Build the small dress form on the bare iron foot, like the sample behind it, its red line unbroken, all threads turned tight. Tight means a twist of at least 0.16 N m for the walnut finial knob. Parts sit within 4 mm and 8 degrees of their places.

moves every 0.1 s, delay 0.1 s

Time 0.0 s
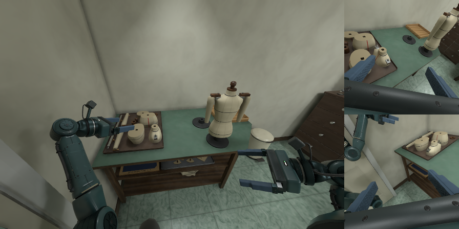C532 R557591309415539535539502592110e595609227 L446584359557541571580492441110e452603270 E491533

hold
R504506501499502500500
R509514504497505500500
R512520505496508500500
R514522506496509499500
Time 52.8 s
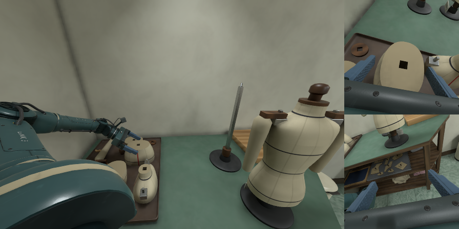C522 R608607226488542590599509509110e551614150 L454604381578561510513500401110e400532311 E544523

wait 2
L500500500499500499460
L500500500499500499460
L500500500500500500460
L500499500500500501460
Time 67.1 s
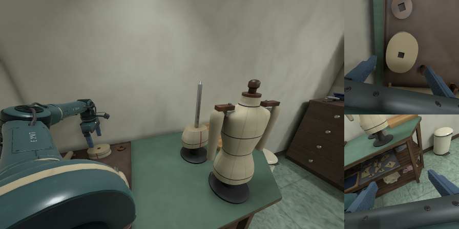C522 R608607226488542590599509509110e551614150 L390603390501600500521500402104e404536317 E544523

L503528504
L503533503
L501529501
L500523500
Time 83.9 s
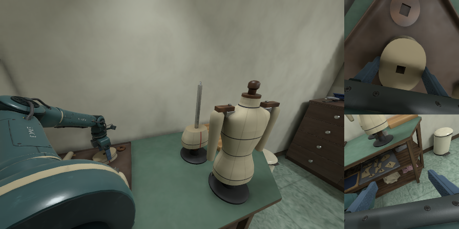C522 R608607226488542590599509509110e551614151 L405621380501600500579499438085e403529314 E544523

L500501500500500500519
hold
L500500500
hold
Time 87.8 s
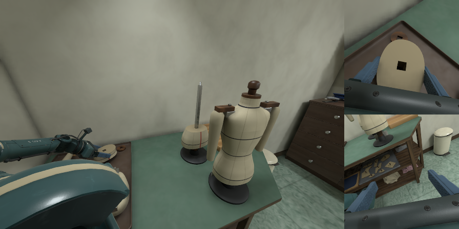C522 R608607226488542590599509509110e551614151 L406615382546569555577499436085e387541286 E544523

L536474519500516499500
L539472519500516499500
L540471519500514499500
L540470519500512500500
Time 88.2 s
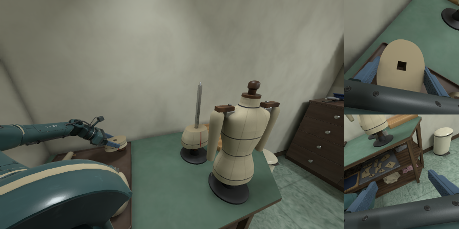C522 R608607226488542590599509509110e551614151 L422603390558569542560499420085e391538295 E544523

L540469519500511500500
L541469517500509499500
L540469517500508499500
L540468516500507500500
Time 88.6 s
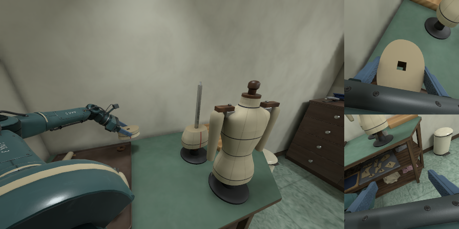C522 R608607226488542590599509509110e551614151 L440589398565569532546498411085e395538306 E544523

L540468515500506500500
L540467514500506500500
L540466513500505500500
L540465512501504500500
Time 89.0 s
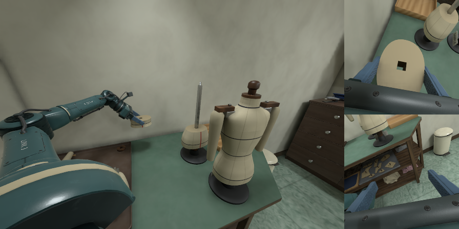C522 R608607226488542590599509509110e551614151 L458574405567570525537498407085e403542317 E544523

L539465511501504499500
L539465509500504499500
Re500500499 L539464507500503500500e535504527
L539463506
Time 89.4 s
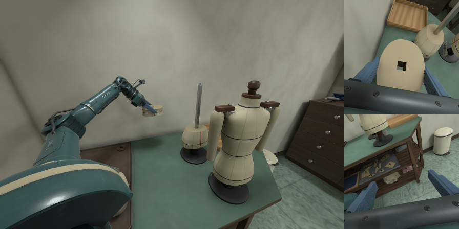C522 R608607226488542590599509509110e551614150 L476559409569569521531498405085e415548329 E544523

L539462504
L538463502
L537462500501499500500
L536461497501497500500
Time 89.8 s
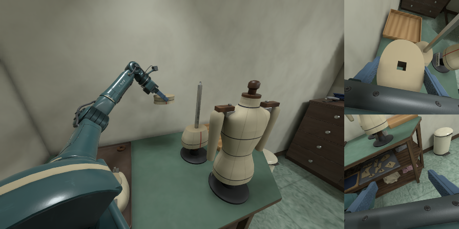C522 R608607226488542590599509509110e551614150 L492542411569570521531498405085e431545339 E544523

L534461493501495500500
L531463490501495500500
L525469489501497500500
L519478490
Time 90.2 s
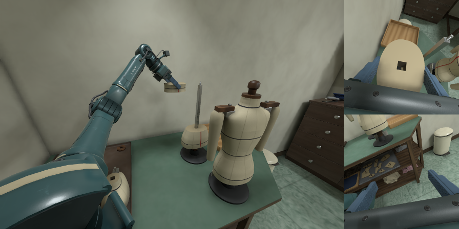C522 R608607226488542590599509509110e551614150 L507525408567570526537500407085e443537342 E544523

L510489494
hold
L499500500
hold
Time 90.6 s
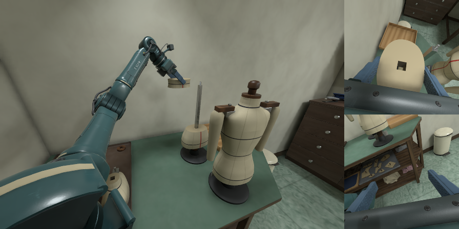C522 R608607226488542590599509509110e551614150 L511521405567570527537500407085e447534343 E544523

hold
hold
L501483500
L504467498
L518469490
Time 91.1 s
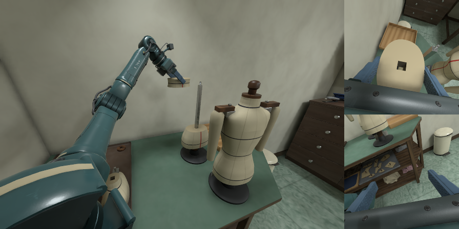C522 R608607226488542590599509509110e551614150 L511518405567569527537500407085e449532343 E544523

L531480484
L539492481500501500500
L541500479
L535503482
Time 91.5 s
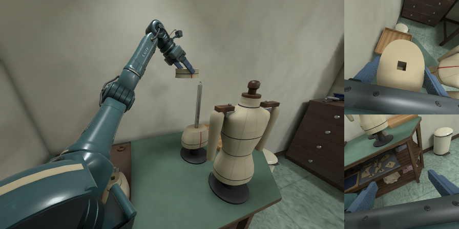C522 R608607226488542590599509509110e551614150 L522508399567570526537500407085e457525342 E544523

L527504487
L516507492
L508512496
L503514498
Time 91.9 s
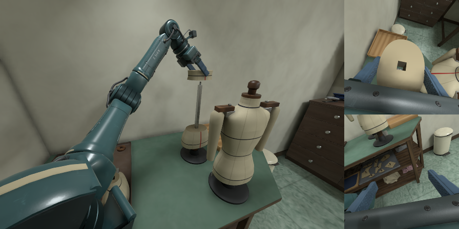C522 R608607226488542590599509509110e551614150 L535511393567570526536500407085e461527343 E544523

L501513499
L500512500500501500500
L499512500
L499508500
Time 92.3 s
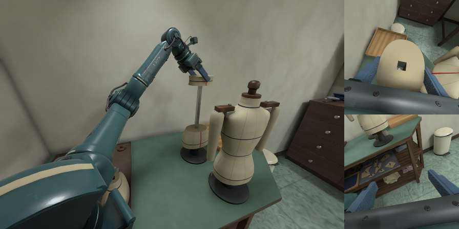C522 R608607226488542590599509509110e551614150 L536517393567570526536500407085e459532344 E544523

hold
hold
hold
L500516501500499500500
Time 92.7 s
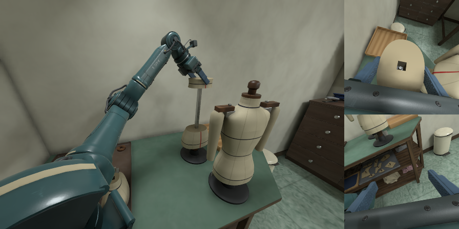C522 R608607226488542590599509509110e551614150 L536519393567570526536500407085e458533344 E544523

L501532501500498500500
L500541502
L500543500
L500544500
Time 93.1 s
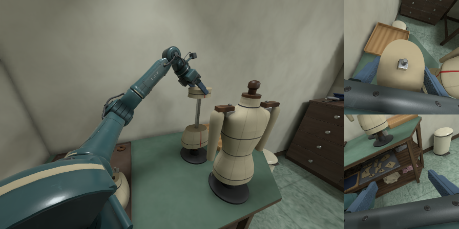C522 R608607226488542590599509509110e551614150 L536533393567570527537500407085e452540345 E544523

L500544500
L500544500
L500544500
L500544500
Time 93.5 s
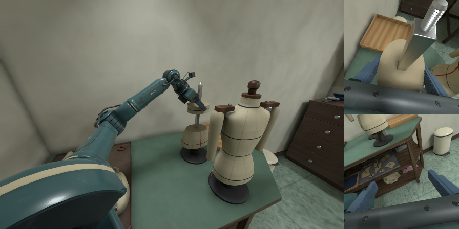C522 R608607226488542590599509509110e551614150 L536553393567570527537500407085e444550343 E544523

L500543500
L500538500e489508496
L500530500
L499521500
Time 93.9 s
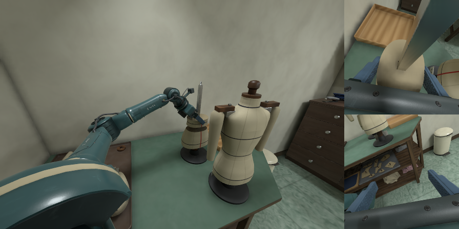C522 R608607226488542590599509509110e551614150 L536571393567570526537499407085e439555341 E544523

L499514500
L500507500
L500502500500499500500
hold
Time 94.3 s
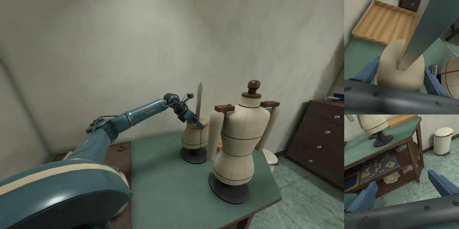C522 R608607226488542590599509509110e551614150 L536576393567569527537500407085e437557341 E544523

L500501500500500500500
hold
L500501500500500500515
hold
hold
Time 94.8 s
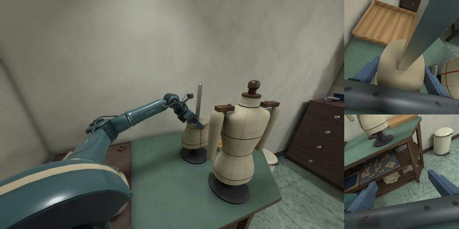C522 R608607226488542590599509509110e551614150 L536576393567569527538499407092e437557341 E544523

hold
hold
hold
L492490496
L482480493
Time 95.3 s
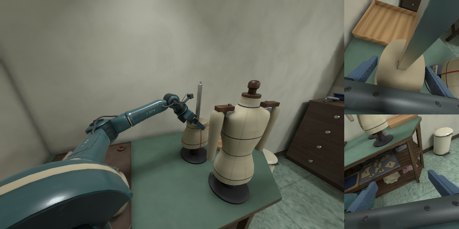C522 R608607226488542590599509509110e551614150 L535576393567569527538499407100e437557340 E544523

L477474491
L478472491
L485467494
L493465497
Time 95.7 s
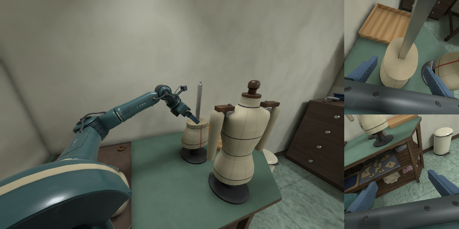C522 R608607226488542590599509509110e551614150 L526564389567569527538500408100e430553338 E544523

L498472499
L500480500
L501489500
hold
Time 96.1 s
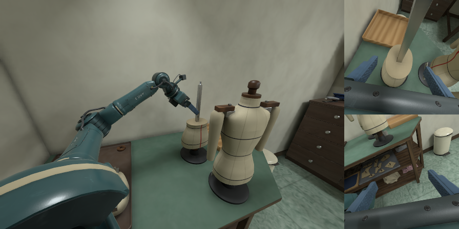C522 R608607226488542590599509509110e551614150 L525552388567569527538500407100e432550339 E544523

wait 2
R500499500 L500499500
R500494500e500494500 L500494500e499493500
R500488500e500487501 L500488500e499486500
R500483500e499482501 L499483500e499481500
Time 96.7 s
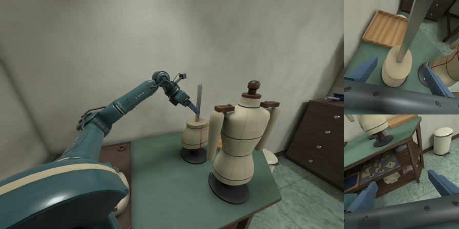C522 R608607226488542590599509509110e551614150 L525552388567569527538500407100e432550339 E544523

R500479500e501480500 L500479500e501479500
R500475500e503479499 L500475500e502479501
R500476500e502479499 L500476500e502480501
R500479500e500479500 L500479500e501480500
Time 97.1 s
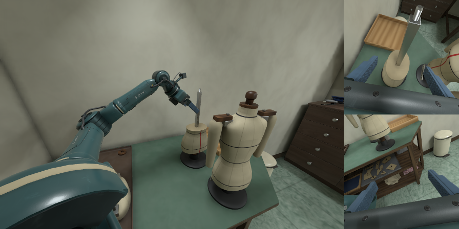C522 R608606226488542590599509509110e552614150 L525551389567569527538500407100e432550339 E544523

R500480500e499479500 L500481500e500479500
R500480500e499479500 L500480500e500479500
R500479500e500479500 L500478500e500478500
R500479500e500480500 L500479500e500478500
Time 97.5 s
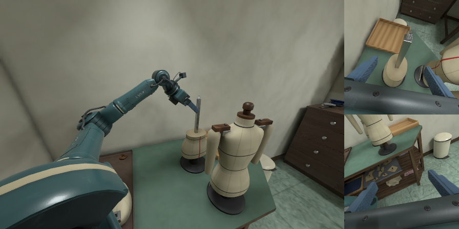C522 R608605226488542590599509509110e552614150 L525551389567569527538500407100e433550340 E544523

R500480500e500480500 L500480500e500480500
R500481500e500480500 L500481500e500481500
R500480500e500480500 L500481500e500480500
R500481500e500480500 L500481500e500480500
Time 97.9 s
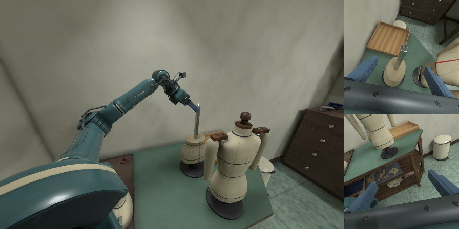C522 R608605226488542590599509509110e552614150 L525551389567569527538500407100e433550340 E544523

R500481500e499480500 L500481500e500480500
R500481500e499480501 L500481500e500480500
R500483500e498480501 L500483500e499480499
R500489500e497484501 L500489500e498484499
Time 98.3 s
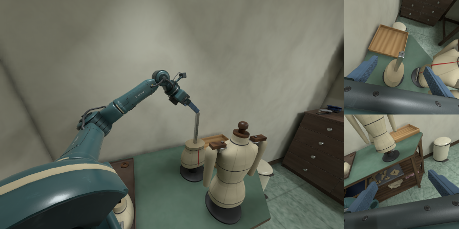C522 R608606226488542590599509509110e552614150 L525551389567569527538500407100e433550339 E544523

R500495500e498492501 L500495500e499492499
Re500499500 L500499500
hold
hold
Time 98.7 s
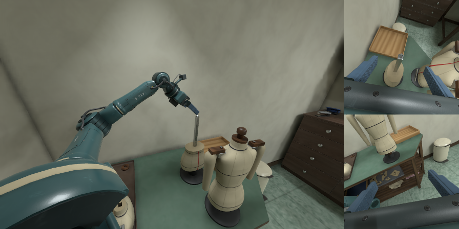C522 R608607226488542590599509509110e551614151 L525553389567569527538500407100e432550339 E544523

hold
E501501
R500500500 E513511
E537530
